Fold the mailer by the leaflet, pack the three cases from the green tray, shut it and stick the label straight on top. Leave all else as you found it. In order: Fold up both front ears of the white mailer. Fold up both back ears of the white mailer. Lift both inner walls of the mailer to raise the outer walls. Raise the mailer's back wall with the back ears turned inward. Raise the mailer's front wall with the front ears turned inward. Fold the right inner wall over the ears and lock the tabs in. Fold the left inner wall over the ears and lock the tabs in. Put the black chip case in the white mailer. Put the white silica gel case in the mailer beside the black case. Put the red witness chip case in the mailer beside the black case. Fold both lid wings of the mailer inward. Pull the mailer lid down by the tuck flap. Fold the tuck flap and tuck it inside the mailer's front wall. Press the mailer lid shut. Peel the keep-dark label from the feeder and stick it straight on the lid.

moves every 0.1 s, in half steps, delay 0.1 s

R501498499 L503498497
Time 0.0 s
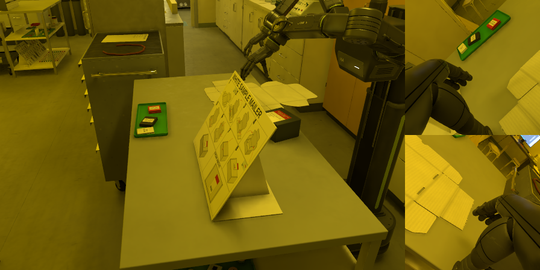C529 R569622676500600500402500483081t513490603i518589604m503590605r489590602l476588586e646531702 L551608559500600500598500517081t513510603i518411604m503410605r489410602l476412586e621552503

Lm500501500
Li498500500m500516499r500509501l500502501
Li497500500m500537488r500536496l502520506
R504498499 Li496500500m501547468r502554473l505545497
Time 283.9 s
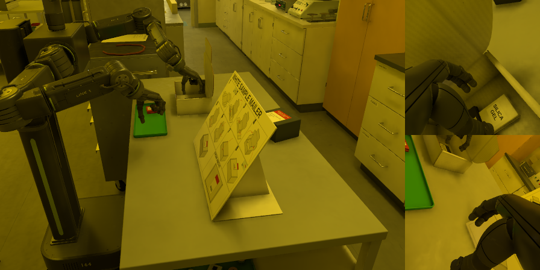C529 R457619498506600504567493574065t512500605i520579605m505578605r492534556l482533550e374587444 L488632588501600498401501490055t512495605i520427605m505427605r492466555l482467550e430570651

R478514608499456501500 L472404595468500498500
R477514610497454503500 L470408605465502498500
R477514607497454503500 L470410608465500498500e405494615
R477516607499456501500 L471410607465500498500e401498602
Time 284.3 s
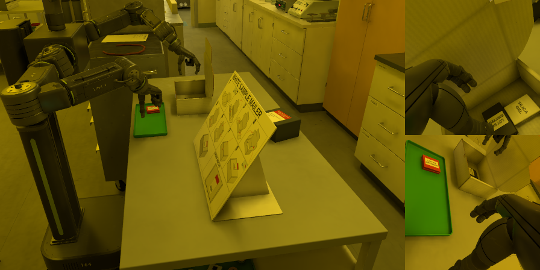C529 R453622516504600503545496589076t512495605i520583605m505584605r492534556l482533550e385584444 L484616603502598479400500490055t512495605i520427605m505427605r492466555l482467550e419566671

R479516605499456501500 L477414607465500498500e400504589
R477514607499456501500 L487420611465500498500
R478514614497456500500 L509434618468500498500
R480512621497458500500e620472560 L532450621473500498500
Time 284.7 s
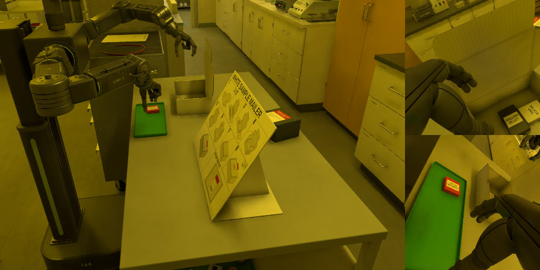C529 R449625535502600502519498598076t512495605i520583605m505584605r492534556l482533550e402580449 L481601621504591459401500490055t512495605i520427605m505427605r492466555l482467550e401566687

R481508625499462501500e624468579 L556470618479500498500
R484506625499466501500 L573486612482500498500
R486502626499470501500 L582496607484500498500
R486504626500474500500 L581498600486500497500
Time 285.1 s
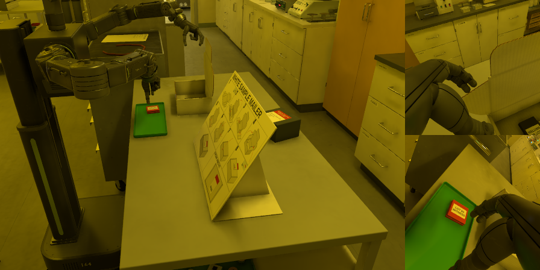C529 R446627557501600500496500600076t512495605i520583605m505584605r492534556l482533550e424575461 L491595642505585447400500491055t512495605i520427605m505427605r492466555l482467550e396570691

R487514620500476500500 L555500569
R488530610501480499500e575502608
R492560576501486499500
R495580541501492499500 L497498497
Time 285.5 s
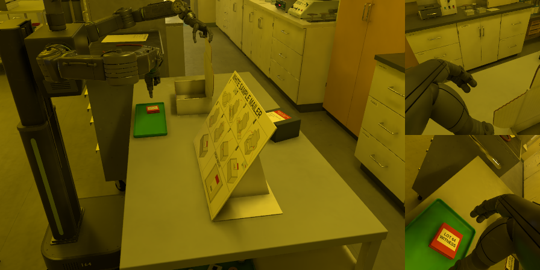C529 R444632579500600499480501598076t512495605i520583605m505584605r492534556l482533550e443574485 L500595653505582442400500491055t512495605i520427605m505427605r492466555l482467550e401574689

R498566513
hold
R500510497
hold
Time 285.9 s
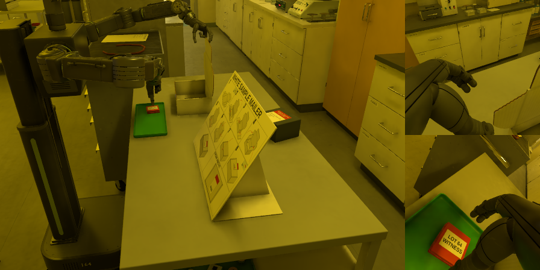C529 R444641581500600499479501598076t512495605i520583605m505584605r492534556l482533550e444579487 L500595653506582443400500490055t512495605i520427605m505427605r492466555l482467550e401574689

hold
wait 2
L499498496
R499500496
L499496496
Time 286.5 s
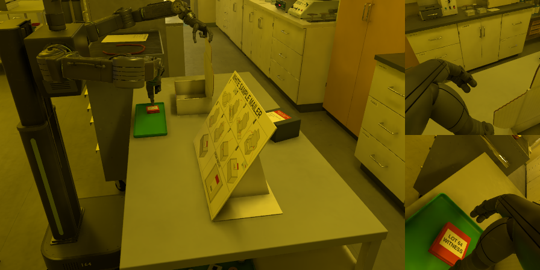C529 R444641581501600500479501598076t512495605i520583605m505584605r492534556l482533550e444579487 L500595653506582443400500490055t512495605i520427605m505427605r492466555l482467550e401574689

hold
R499498499
hold
hold
R492522500500498500500
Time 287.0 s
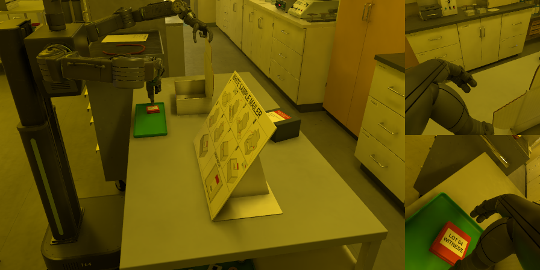C529 R444641581501600500479501598076t512495605i520583605m505584605r492534556l482533550e444579487 L500595652506582443400500490055t512495605i520427605m505427605r492466555l482467550e401573689

R487546501500496500500
R487560501500496500500
R493554501e505528511
R496536498e504514510
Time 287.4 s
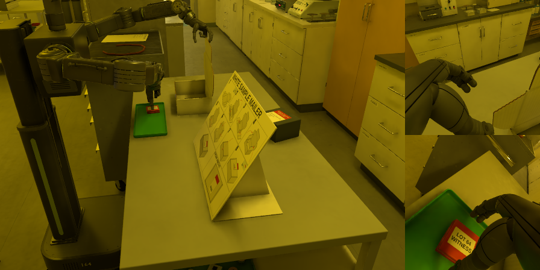C529 R443647581501600499477501597076t512495605i520583605m505584605r492534556l482533550e445582488 L500595652506582443400500490055t512495605i520427605m505427605r492466555l482467550e401573689

hold
hold
hold
hold
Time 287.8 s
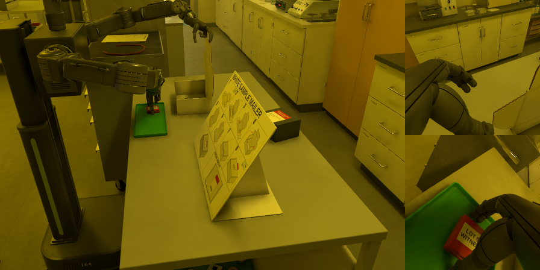C529 R443652581501600500477501597076t512495605i520583605m505584605r492534556l482533550e445584489 L500595652506582443400500490055t512495605i520427605m505427605r492466555l482467550e401573689

Rt500502500i500497500m500497500
Rt500508500i500491500m500492500
Rt500511500i500488500m500488500
Rt500511500i500488500m500488500
Rt500510500i500495500m500489500
